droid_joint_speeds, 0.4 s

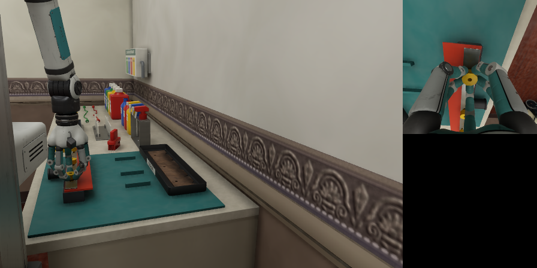R joints 15 24 135 1 20 -68, 410 -90 74, 0 0 -100, 60 80 0, 23, tips 0 -19 146, 19 -7 146, 12 15 146, -12 16 146, -19 -5 146. Torso joints 739. Camera -502 -309 411, 96 -17 -23, -17 -99 3

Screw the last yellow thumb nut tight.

[0.00, 0.00, 0.01, -0.02, -0.01, 1.99, 0.95, 0.000, 0.000, 0.000, 0.000, 0.000, 0.000, 0.000, 0.000, 0.000, 0.000, 0.000, 0.000, 0.003, -0.004, 0.000, 0.000]
